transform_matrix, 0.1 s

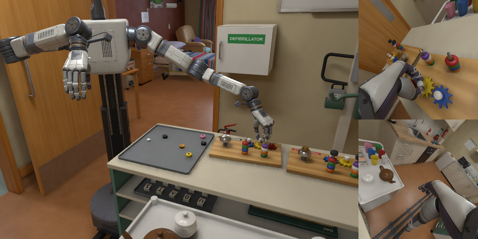R 625 20 387, 0 0 -100, 100 0 0, 96, tips 15 -12 123, 21 106 124, 4 106 125, -13 107 122, -28 104 102. L 472 755 68, 0 0 -100, -88 -48 0, 12, tips 15 -32 124, 24 -60 126, 7 -60 125, -10 -43 56, -22 -42 51. Base. Camera 1532 250 640, -92 10 -39, 12 99 -2
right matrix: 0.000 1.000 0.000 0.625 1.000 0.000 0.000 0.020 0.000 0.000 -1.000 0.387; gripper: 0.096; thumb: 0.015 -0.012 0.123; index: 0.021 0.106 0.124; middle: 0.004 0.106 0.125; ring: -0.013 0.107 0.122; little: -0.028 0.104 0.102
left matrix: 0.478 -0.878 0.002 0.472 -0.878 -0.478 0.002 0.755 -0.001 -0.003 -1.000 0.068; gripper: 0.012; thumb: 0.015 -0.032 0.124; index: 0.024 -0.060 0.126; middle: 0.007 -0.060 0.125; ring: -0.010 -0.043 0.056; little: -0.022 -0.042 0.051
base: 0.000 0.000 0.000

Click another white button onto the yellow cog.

left matrix: 0.478 -0.878 0.002 0.472 -0.878 -0.478 0.001 0.755 0.000 -0.002 -1.000 0.063; gripper: 0.000; thumb: 0.016 -0.041 0.122; index: 0.023 -0.054 0.124; middle: 0.006 -0.057 0.124; little: -0.021 -0.041 0.052
